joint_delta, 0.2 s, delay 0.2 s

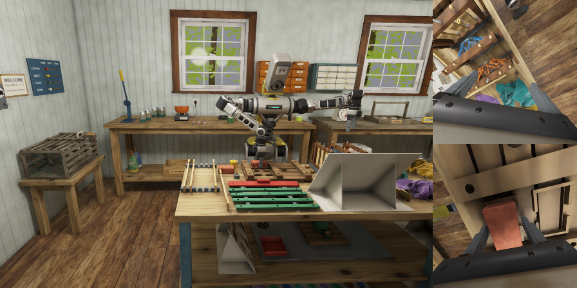R joints 102 33 -127 107 -89 58 -20, 405 -144 872, 0 0 -100, 100 1 0, 70. L joints 140 82 -123 105 -80 104 -113, 360 430 1092, 0 0 -100, -71 71 0, 110. Torso joints 435. Base. Camera 1784 -455 1403, -96 3 -28, 2 100 1

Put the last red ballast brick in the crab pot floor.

R538529515521530533478500 L500500500500500500501500
